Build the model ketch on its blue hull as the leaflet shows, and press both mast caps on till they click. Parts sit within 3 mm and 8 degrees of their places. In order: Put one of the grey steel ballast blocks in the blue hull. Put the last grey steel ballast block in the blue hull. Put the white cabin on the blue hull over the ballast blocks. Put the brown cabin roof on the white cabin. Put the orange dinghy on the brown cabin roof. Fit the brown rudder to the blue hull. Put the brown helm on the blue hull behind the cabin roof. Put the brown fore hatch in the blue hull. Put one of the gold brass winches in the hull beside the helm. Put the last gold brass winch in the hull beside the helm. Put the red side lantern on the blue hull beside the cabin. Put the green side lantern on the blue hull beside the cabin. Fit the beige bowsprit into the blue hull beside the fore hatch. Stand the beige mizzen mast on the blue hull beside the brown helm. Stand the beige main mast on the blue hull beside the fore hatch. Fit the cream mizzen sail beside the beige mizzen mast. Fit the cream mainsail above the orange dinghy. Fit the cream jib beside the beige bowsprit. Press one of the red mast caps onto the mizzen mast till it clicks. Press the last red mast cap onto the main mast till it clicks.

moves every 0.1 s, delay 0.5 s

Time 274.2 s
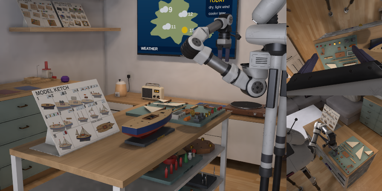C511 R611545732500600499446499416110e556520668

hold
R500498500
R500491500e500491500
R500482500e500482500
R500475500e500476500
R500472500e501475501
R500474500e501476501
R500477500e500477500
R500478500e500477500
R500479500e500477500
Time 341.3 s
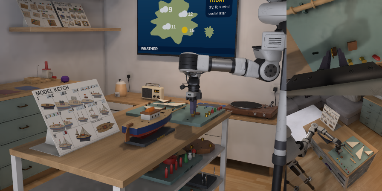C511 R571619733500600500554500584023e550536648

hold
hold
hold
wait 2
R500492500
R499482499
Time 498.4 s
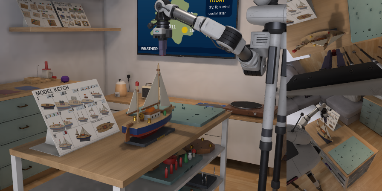C511 R520530672501600502554498584015e591508629

hold
R499503501
R499507501
R499509501
R499508501500499499500
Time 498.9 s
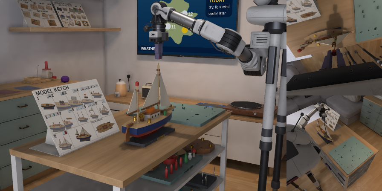C511 R516534666501600501554499584015e591510628

R500507501
R500507500
R500507500
R500507500
R500505500
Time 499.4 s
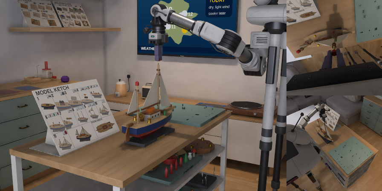C511 R516537666501600501554499584015e591511628

hold
hold
hold
R500502500
R500505500
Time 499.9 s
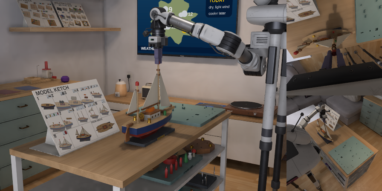C511 R516540666501600501553498585015e590513627

R500507500
R500508500
R499508500
R499507500
R499503500
R499498500
R500497500
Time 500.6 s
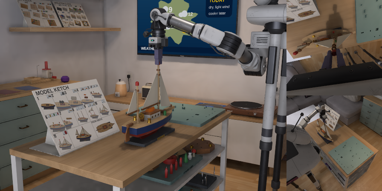C511 R516541666501600501553499585015e591513627

hold
hold
hold
hold
R500501500
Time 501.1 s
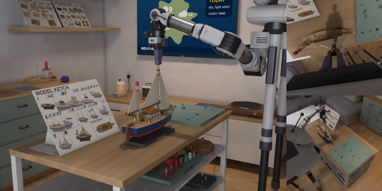C511 R516541666501600501553498585015e591513627

R500503500
hold
R500501500500500500510
R500500500500500500509
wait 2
R500499500
